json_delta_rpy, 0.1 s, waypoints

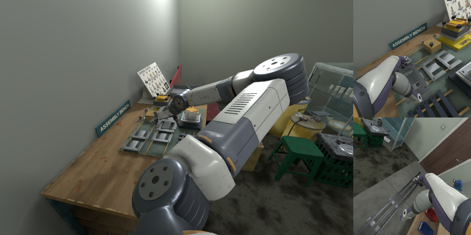R 624 1 276, 0 0 -100, 100 0 0, 96, tips 15 -12 123, 21 106 124, 4 106 125, -13 107 122, -28 104 102. L 95 733 135, 12 28 -95, 87 -48 -3, 96, tips 15 9 123, 23 -121 117, 3 -110 126, -13 -106 122, -38 -122 87. Base. Head 83 31. Camera 60 89 557, 10 85 -52, 99 -12 0

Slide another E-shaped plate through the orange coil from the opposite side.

{"right": {"position": {"x": 0.6, "y": 0.4, "z": -0.5}}, "left": {"position": {"x": 46.1, "y": 51.8, "z": 25.3}, "rotation": {"roll": 1.7, "pitch": -0.7, "yaw": 0.5}, "grip": 0.98, "thumb": {"thumb_x": -0.9, "thumb_y": -7.5, "thumb_z": 1.5}, "index": {"index_x": 0.1, "index_y": -2.2, "index_z": -1.5}, "middle": {"middle_x": 0.2, "middle_y": 3.4, "middle_z": 1.4}, "ring": {"ring_x": 0.7, "ring_y": 4.3, "ring_z": 1.1}, "little": {"little_x": -0.2, "little_y": -0.5, "little_z": -0.2}}, "base": {"forward": -0.4, "left": 0.1, "turn_left": 0.0}, "head": {"pan": -0.5, "tilt": 0.1}}
